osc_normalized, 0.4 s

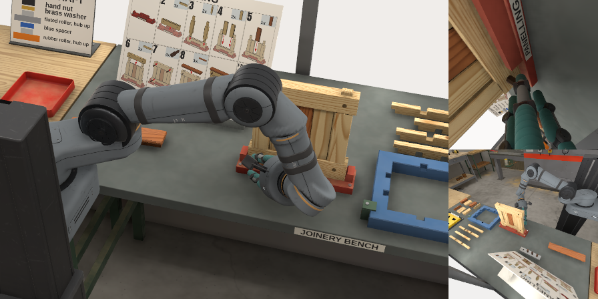R 363 -383 856, 71 48 -51, -35 -38 -86, 29. Base. Camera -828 -593 1914, 74 18 -64, 26 -97 3

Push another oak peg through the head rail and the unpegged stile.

[-0.274, 0.076, 0.126, -0.540, -0.031, 0.122, 0.55, 0.000, 0.000, 0.000]
